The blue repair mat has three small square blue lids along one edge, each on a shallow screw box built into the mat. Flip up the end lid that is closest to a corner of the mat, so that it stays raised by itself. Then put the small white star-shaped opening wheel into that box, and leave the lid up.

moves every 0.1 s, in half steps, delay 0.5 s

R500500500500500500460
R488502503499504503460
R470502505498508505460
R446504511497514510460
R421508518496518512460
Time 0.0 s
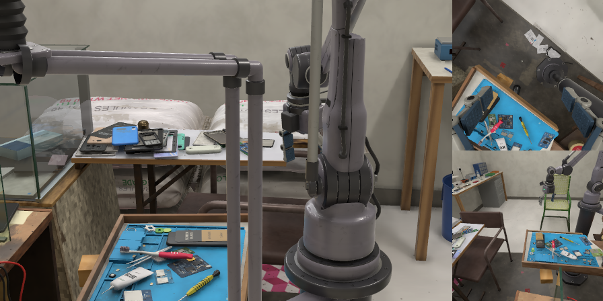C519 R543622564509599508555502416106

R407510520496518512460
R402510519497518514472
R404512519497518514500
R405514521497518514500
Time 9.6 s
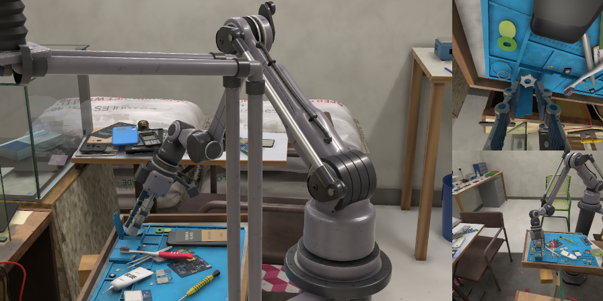C519 R448661582451587490519500402026

R500500500500500500506
hold
hold
hold
R502492499501502497500
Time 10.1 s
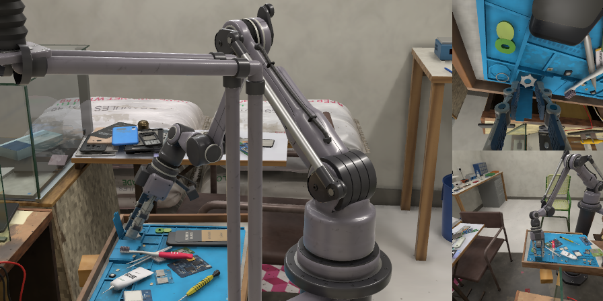C519 R448661582451587490519500402026

R504476500502502495500
R513458499503502492500
R523442497502504488500
R533438496501504487528
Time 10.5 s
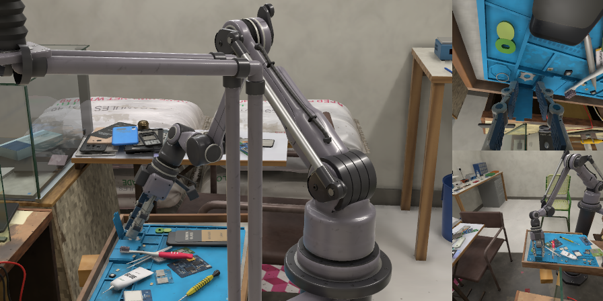C519 R448661582451587490519500402031

R542440496502504488500
R540452497503504490500
R529468497501504491500
R514484499500502494500
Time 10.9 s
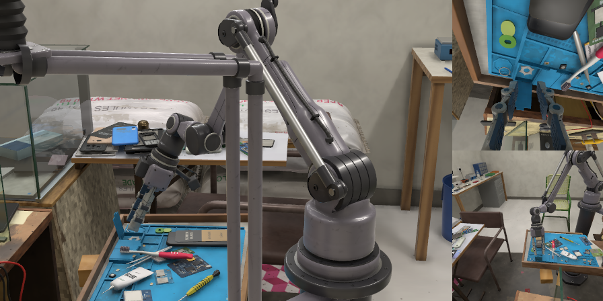C519 R451653582456590493517500401032

R506494500
hold
hold
hold
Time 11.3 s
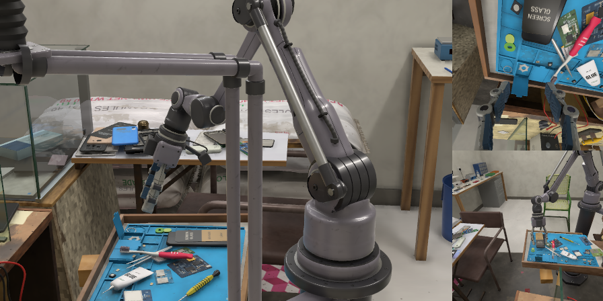C519 R459642581463593495514500401060

hold
hold
hold
hold
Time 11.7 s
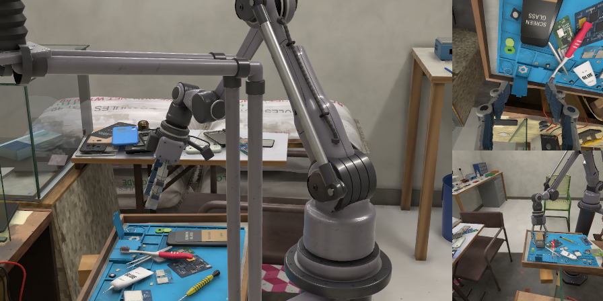C519 R460641581465593495514500401060

hold
hold
hold
hold
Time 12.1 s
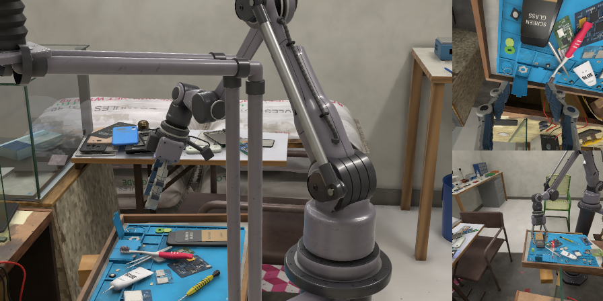C519 R460642581465593495514500401060

hold
hold
hold
hold
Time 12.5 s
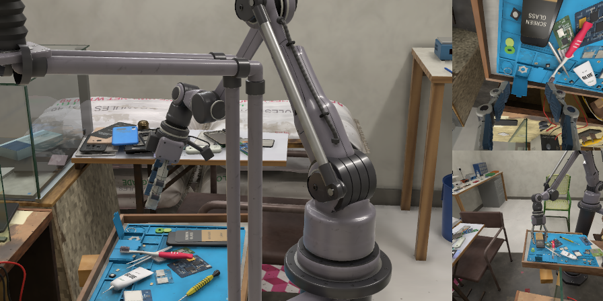C519 R460642581465593495514500401060

done
